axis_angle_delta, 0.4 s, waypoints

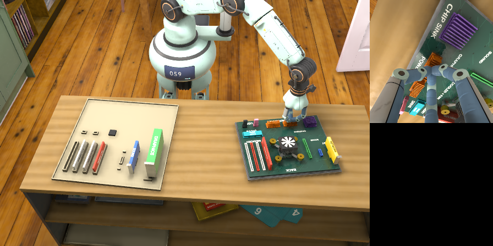R 411 484 53, 0 1 -100, 99 17 0, 0, tips 0 -7 143, 6 4 143, -6 4 143. Base. Camera 1472 191 1176, -67 -9 -74, -9 100 -4

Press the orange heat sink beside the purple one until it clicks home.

position: 0.2 0.0 0.0; rotation: -0.96 0.24 -0.17 0.4; gripper: 2.5; thumb: 0.0 2.0 -1.3; index: -2.6 -1.6 -2.1; middle: 2.6 -1.6 -2.1
base: 0.0 0.0 0.0
